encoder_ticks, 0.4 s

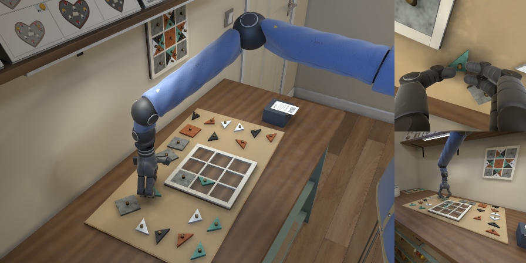R joints 98 18 -124 75 -61 15 49, 905 -124 30, 0 0 -100, -16 99 0, 16, tips 0 -20 158, 15 19 160, -15 18 160. Torso joints 775. Base. Camera 444 764 1004, 24 -77 -58, -96 -29 -1
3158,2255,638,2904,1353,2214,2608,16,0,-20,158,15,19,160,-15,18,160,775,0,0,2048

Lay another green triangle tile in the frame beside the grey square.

3153,2251,627,2901,1367,2214,2611,3,0,-15,158,15,11,160,-15,10,160,776,0,0,2048
